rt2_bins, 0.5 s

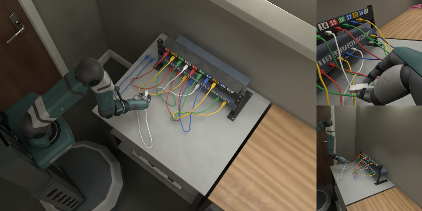R 531 -99 941, 71 36 -61, 46 -89 0, 3, tips 16 34 125, 16 59 126, 7 45 62. Base. Camera 129 -672 2480, 25 30 -92, 75 -66 -1

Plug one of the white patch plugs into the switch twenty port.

0 150 43 161 128 126 91 255 129 130 127 129 125 127 128 128 128 128 128 128
